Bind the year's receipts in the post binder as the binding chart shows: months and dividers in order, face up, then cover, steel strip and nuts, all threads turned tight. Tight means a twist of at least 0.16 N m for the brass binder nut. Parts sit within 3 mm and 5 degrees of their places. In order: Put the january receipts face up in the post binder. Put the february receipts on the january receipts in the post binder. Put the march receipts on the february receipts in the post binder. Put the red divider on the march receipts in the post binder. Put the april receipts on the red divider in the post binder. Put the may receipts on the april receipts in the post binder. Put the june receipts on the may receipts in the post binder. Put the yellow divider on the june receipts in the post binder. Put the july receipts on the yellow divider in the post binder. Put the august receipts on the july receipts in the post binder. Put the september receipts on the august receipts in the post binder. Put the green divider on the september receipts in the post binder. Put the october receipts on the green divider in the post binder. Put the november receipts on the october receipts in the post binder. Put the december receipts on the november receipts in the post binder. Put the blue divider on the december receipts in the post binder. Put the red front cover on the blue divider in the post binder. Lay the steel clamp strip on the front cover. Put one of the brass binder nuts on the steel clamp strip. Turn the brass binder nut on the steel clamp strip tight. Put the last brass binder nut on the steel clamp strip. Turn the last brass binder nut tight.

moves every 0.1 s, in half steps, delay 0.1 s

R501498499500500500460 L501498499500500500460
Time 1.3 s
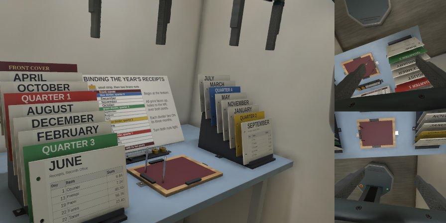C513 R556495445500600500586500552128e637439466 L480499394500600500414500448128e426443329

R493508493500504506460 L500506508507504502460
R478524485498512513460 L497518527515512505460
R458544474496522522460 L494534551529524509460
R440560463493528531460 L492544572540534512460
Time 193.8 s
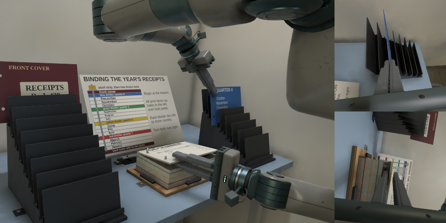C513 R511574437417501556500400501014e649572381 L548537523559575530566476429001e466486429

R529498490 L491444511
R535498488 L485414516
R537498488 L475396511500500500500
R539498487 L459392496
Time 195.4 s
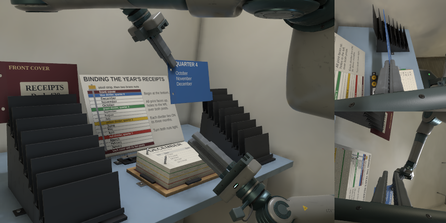C513 R521555430426449544536415461013e654577415 L504514488562573528565472429001e436476392

R503490497505500506500 L484540407469500471500e482536444
L492542408466502468500e488544454
L495542410466500468500e491546457
L495542410465500470500
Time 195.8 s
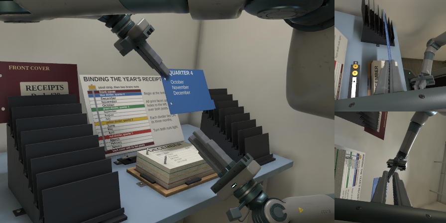C513 R521553429428444542539418458013e651577418 L501521472574566515558449437001e432482380

L492542410465500470500
L492540410466502468500
R497494503 L493536417469502471500
R487486509 L495530429473500476500
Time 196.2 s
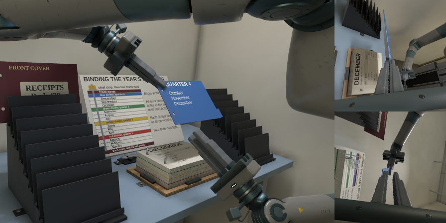C513 R521553429428444542539418458013e651577418 L499529457585553503547428449001e431490372

R476478516 L497522449480500483500
R469474520
R471474518
R476476516 L503498497499502499500
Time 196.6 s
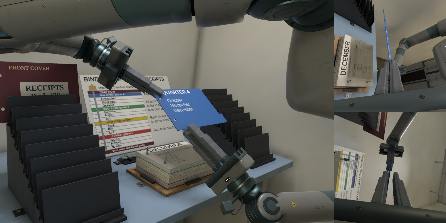C513 R516549432429444542539418458013e647578419 L498533449589545498540418458001e431495366

R485484511
R493490507
hold
hold
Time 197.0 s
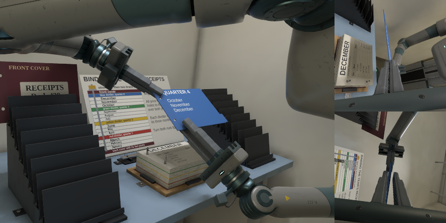C513 R513547434429444542539418458013e645578420 L498533449590544497539418458001e431495366

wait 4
L504498502
hold
hold
hold
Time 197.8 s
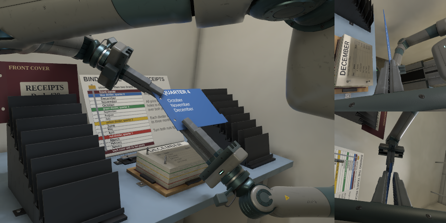C513 R513547434428444542539418458013e645578420 L498533449590544497539418458001e431495367

hold
R503498497500500500486
hold
hold
hold
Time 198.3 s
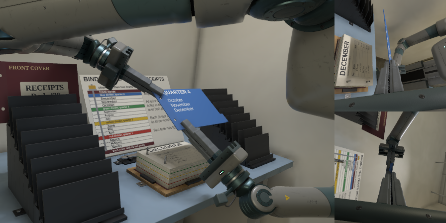C513 R513547434428444542539418458001e645578419 L498533449590544497539418458001e431495367

hold
hold
L503498500500498500513
hold
R503498500
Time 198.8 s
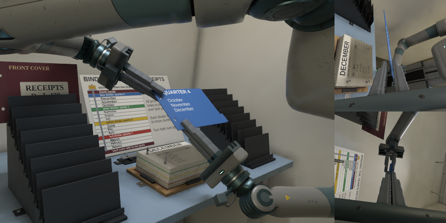C513 R513547434428444542539418458001e645578419 L498533449590544497539418458014e431495367

hold
L492488510
L474468528
L468460537
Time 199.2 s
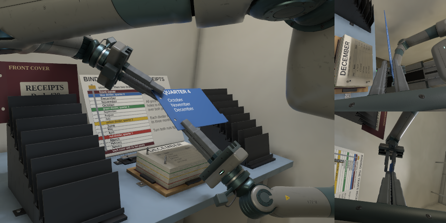C513 R513547434428444542539418458001e645578419 L496531450590544497539418458014e431494368

Re495500518 L479470527
Re491498535
R503502500499500499500e492498539 L498492504
R500512503493500493500e501498516 L491488511503502503500
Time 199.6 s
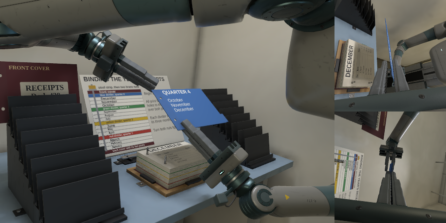C513 R513547434428444542539418458001e644578423 L493527454590544497539418458014e431493371

R497528505484500485500e514500485 L491486514504504507500
R495542507474500477500 L504494502508508517500
R494550508469500471500 L524508484508512527500
R495556510466500468500 L540520470511514533500e493468495
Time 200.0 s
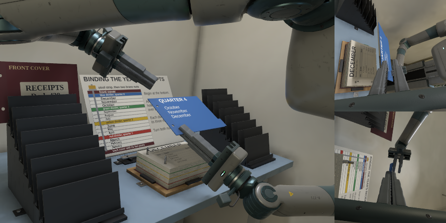C513 R512553435424456547531411467001e646578421 L492526455587549496542421455014e431491373

R494560508465500467500 L550524463512514535500
R495562510465500467500 L559528458512514535500
R495560507465500467500 L562530455512514535500
R498552504469500471500 L565530453512514535500
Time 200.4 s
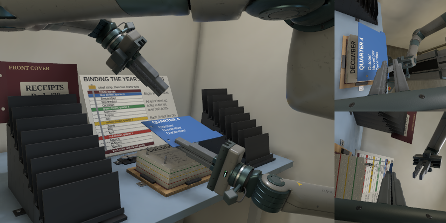C513 R511563437418482554512402486001e651577407 L501531449575566493553435446014e430486372

R500538503476500479500 L566530451512514535500
R501522501 L569530451512516535500
L563528457511514530500
L544518471507510520500
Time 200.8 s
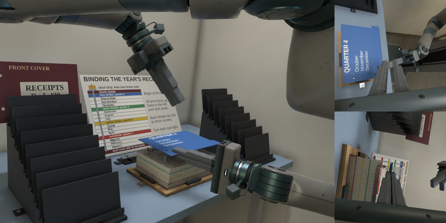C513 R510570437416499555501400500001e651575393 L513537440557582493560453436014e430482373

hold
hold
L503498497
hold
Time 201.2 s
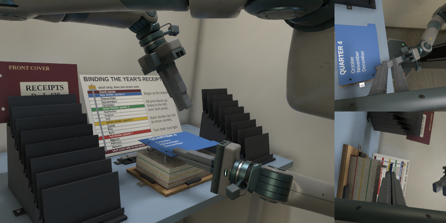C513 R510570437416500555500400500001e651575393 L515538438553585493561456434014e430481374

hold
R503500497499500499500
R502504496 L501498499
R500508494 L483490499500500503500
R500508497 L457480501501500504500
